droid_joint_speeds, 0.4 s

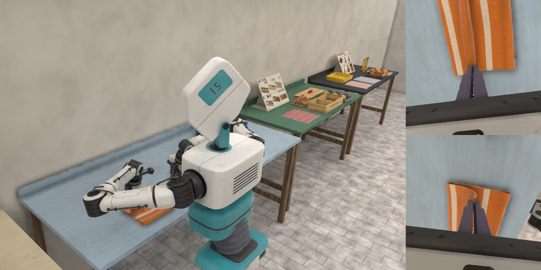R joints 85 43 -99 116 -114 69 -9, 463 -128 878, 29 12 -95, -96 6 -28, 5. L joints 74 39 -86 109 64 -75 -23, 487 104 875, 27 -16 -95, -96 6 -28, 3. Torso joints 377. Base. Camera -653 986 1880, 58 -71 -41, -77 -64 3

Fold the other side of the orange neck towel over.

[-0.20, 0.04, -0.17, 0.39, -0.78, 0.07, 0.54, 0.97, -0.20, 0.16, -0.14, 0.41, -0.64, 0.13, 0.34, 0.97, 0.000, 0.000, 0.000, 0.000]
